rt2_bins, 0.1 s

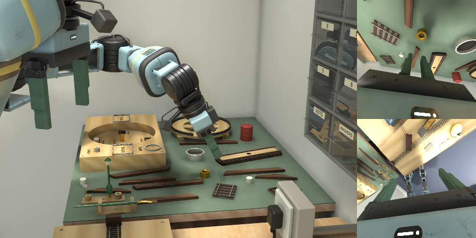R 422 -95 1119, 0 0 -100, 0 -100 0, 110. L 569 395 869, 41 16 -90, -38 93 -1, 22. Base. Camera 756 -687 1316, -24 92 -31, 97 25 0

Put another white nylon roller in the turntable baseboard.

0 128 128 128 128 128 128 0 143 124 125 134 117 128 197 128 128 128
